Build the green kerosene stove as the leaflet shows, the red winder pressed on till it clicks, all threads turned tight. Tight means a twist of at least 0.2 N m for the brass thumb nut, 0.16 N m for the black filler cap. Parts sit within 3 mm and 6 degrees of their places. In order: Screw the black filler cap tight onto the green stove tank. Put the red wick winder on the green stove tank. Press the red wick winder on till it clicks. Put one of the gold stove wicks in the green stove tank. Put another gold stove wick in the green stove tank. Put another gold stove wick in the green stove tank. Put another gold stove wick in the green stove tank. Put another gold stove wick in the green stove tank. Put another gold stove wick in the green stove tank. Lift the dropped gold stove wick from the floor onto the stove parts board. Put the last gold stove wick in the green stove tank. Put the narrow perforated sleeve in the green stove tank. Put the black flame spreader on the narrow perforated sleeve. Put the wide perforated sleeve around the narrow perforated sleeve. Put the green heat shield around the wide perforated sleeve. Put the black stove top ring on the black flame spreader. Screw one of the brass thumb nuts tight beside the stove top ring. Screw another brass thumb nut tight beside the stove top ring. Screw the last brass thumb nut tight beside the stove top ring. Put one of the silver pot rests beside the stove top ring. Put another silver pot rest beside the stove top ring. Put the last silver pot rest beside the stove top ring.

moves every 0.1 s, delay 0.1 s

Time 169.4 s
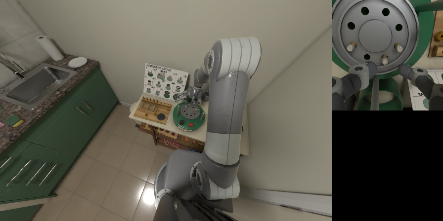C557 R549679389493600503407492535035t500470676i530610668m500528678r470613667e542541318

R449507521499515499500i500509493r500505496
R440508524500518499500r500507494
R438508525500519500500i500502498r500507494e458520510
R439508525500519500500e457524509
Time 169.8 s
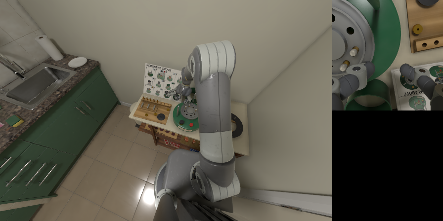C557 R529682397494600503416493554039t500467676i530624658m500530678r470619662e530546321

R438509525501518500500i500501499r500503497e459526508
R438509525501518500500
R439508524501518500500
R445510522501517500500r500503497
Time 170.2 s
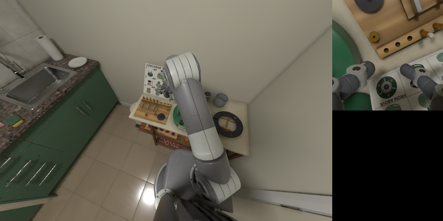C557 R501685408496600504435494575040t500467676i530625657m500530678r470623659e511558325

R453512519501514501500
R469517513501509501500
R486520507501504501500
R497513503r500504496
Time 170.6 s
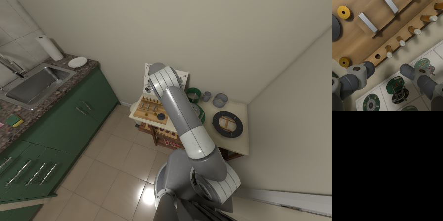C557 R481691416497600505452494588040t500467676i530625657m500530678r470622660e499572328

hold
R501499499501500500500
R501500499r500503497
hold
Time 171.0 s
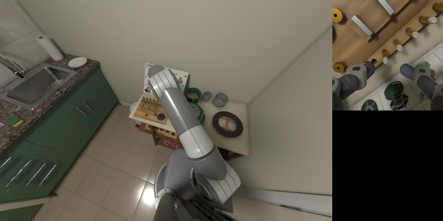C557 R480694417497600506453493588040t500467676i530625657m500530678r470622660e499575329

Rr500503497
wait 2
Rr500503497
R501499501
hold
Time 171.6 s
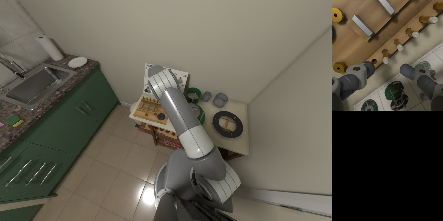C557 R480694417497600506453493588040t500467676i530625657m500530678r470621661e499574329

Rr500503497
hold
R500504499t500504500m500495500r500505495
R500512499
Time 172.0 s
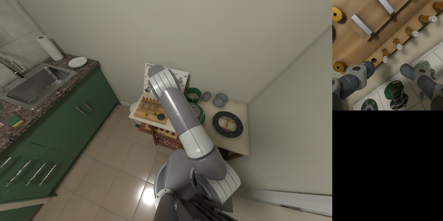C557 R480695417497600506453493588038t500468676i530625657m500530678r470619662e499575330

R500517500t500504500
R500517500t500504500m500495500
R500513500t500504500
R500509500t500504500m500496500
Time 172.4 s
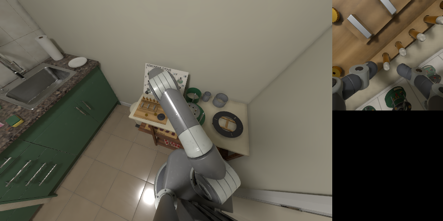C557 R480701417497600506453493588029t500472675i530625657m500524678r470619662e498578331

R500505500t500504500m500496500
Rt500504500m500496500
Rt500504500m500496500
Rt500504500m500495500
